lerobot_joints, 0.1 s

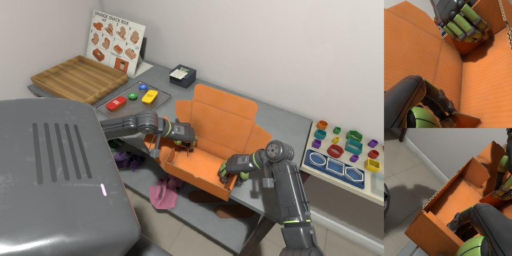R joints 55 31 -44 83 89 -93 -61, 481 -128 876, -1 -1 -100, -21 98 -1, 23, tips 17 31 123, 21 67 125, 4 71 124, -12 75 122, -27 71 109. L joints 53 41 -55 112 49 -59 -2, 519 89 905, 36 2 -93, -51 84 -18, 0, tips 15 -45 121, 23 -56 125, 3 -57 126, -10 -39 116, -27 -51 109. Torso joints 382. Base. Camera 24 -178 1564, 63 32 -70, 50 -86 6
{"right_j1.pos": 54.9, "right_j2.pos": 30.8, "right_j3.pos": -44.3, "right_j4.pos": 83.2, "right_j5.pos": 89.3, "right_j6.pos": -92.8, "right_j7.pos": -61.1, "right_grip.pos": 24, "right_thumb_x.pos": 16.8, "right_thumb_y.pos": 31.2, "right_thumb_z.pos": 123.2, "right_index_x.pos": 20.9, "right_index_y.pos": 67.4, "right_index_z.pos": 124.6, "right_middle_x.pos": 3.9, "right_middle_y.pos": 71.3, "right_middle_z.pos": 124.4, "right_ring_x.pos": -12.0, "right_ring_y.pos": 75.4, "right_ring_z.pos": 121.6, "right_little_x.pos": -27.2, "right_little_y.pos": 70.8, "right_little_z.pos": 109.4, "left_j1.pos": 52.7, "left_j2.pos": 41.0, "left_j3.pos": -55.3, "left_j4.pos": 112.1, "left_j5.pos": 49.4, "left_j6.pos": -59.3, "left_j7.pos": -2.0, "left_grip.pos": 0, "left_thumb_x.pos": 15.3, "left_thumb_y.pos": -45.0, "left_thumb_z.pos": 121.3, "left_index_x.pos": 22.7, "left_index_y.pos": -56.0, "left_index_z.pos": 125.4, "left_middle_x.pos": 3.2, "left_middle_y.pos": -56.5, "left_middle_z.pos": 126.1, "left_ring_x.pos": -10.5, "left_ring_y.pos": -39.0, "left_ring_z.pos": 115.9, "left_little_x.pos": -27.2, "left_little_y.pos": -51.0, "left_little_z.pos": 109.5, "t1.pos": 381.6, "forward.pos": 0.0, "left.pos": 0.0, "turn_left.pos": 0.0}

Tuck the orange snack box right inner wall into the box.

{"right_j1.pos": 52.6, "right_j2.pos": 31.6, "right_j3.pos": -41.2, "right_j4.pos": 81.9, "right_j5.pos": 93.1, "right_j6.pos": -91.7, "right_j7.pos": -64.9, "right_grip.pos": 6, "right_thumb_x.pos": 15.3, "right_thumb_y.pos": 45.4, "right_thumb_z.pos": 119.1, "right_index_x.pos": 20.9, "right_index_y.pos": 58.0, "right_index_z.pos": 122.6, "right_middle_x.pos": 3.9, "right_middle_y.pos": 67.7, "right_middle_z.pos": 123.5, "right_ring_x.pos": -12.0, "right_ring_y.pos": 73.5, "right_ring_z.pos": 121.6, "right_little_x.pos": -27.2, "right_little_y.pos": 69.4, "right_little_z.pos": 109.4, "left_j1.pos": 52.7, "left_j2.pos": 40.8, "left_j3.pos": -55.6, "left_j4.pos": 111.4, "left_j5.pos": 49.8, "left_j6.pos": -59.4, "left_j7.pos": -2.3, "left_grip.pos": 0, "left_thumb_x.pos": 19.5, "left_thumb_y.pos": -73.2, "left_thumb_z.pos": 105.1, "left_index_x.pos": 19.3, "left_index_y.pos": -35.3, "left_index_z.pos": 115.4, "left_middle_x.pos": 4.6, "left_middle_y.pos": -42.8, "left_middle_z.pos": 119.3, "left_ring_x.pos": -11.5, "left_ring_y.pos": -43.5, "left_ring_z.pos": 118.4, "left_little_x.pos": -27.2, "left_little_y.pos": -51.0, "left_little_z.pos": 109.5, "t1.pos": 381.4, "forward.pos": 0.0, "left.pos": 0.0, "turn_left.pos": 0.0}
